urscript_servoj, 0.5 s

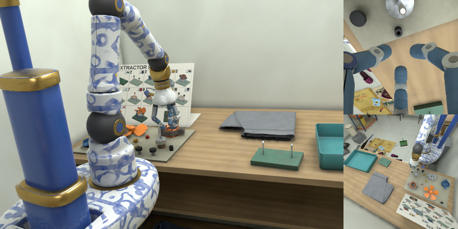R joints 3 7 7 128 -3 41 47, 406 13 115, 6 -2 -100, 75 -66 6, 27, tips 0 -22 147, 19 11 147, -18 11 147. Torso joints 483. Base. Camera -686 -712 595, 80 52 -32, 51 -85 -10
servoj([0.0577, 0.1293, 0.1164, 2.2420, -0.0539, 0.7114, 0.8144])
rq_move(206)
set_thumb([0.000, -0.022, 0.147])
set_index([0.019, 0.011, 0.147])
set_middle([-0.018, 0.011, 0.147])
set_torso([0.483])
set_base([0.000, 0.000, 0.0000])

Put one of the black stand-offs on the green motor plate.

servoj([0.0536, 0.2488, 0.1104, 2.2376, -0.0597, 0.6526, 0.8172])
rq_move(204)
set_thumb([0.000, -0.022, 0.146])
set_index([0.019, 0.011, 0.146])
set_middle([-0.019, 0.011, 0.146])
set_base([0.000, 0.000, -0.0002])
